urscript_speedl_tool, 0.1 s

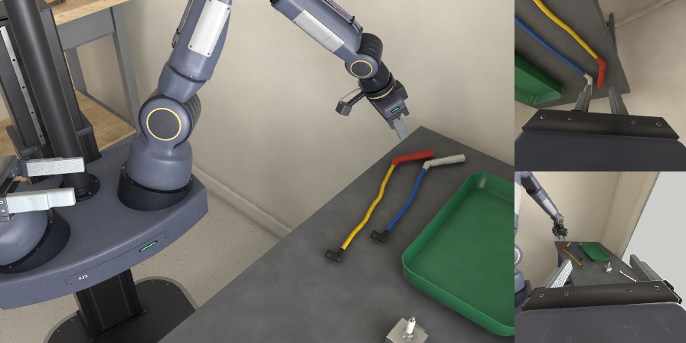R -252 440 507, 98 7 21, 22 -33 -92, 110. L 311 679 949, 47 88 11, -27 2 96, 33. Camera 1634, -1 65 76, 100 1 0

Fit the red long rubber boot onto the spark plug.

speedl(in_tool([-0.001, 0.002, 0.003, 0.00, 0.00, 0.00]), a=5) # right
rq_move(0) # right
speedl(in_tool([0.013, 0.007, 0.094, 0.00, 0.00, 0.00]), a=5) # left
rq_move(179) # left
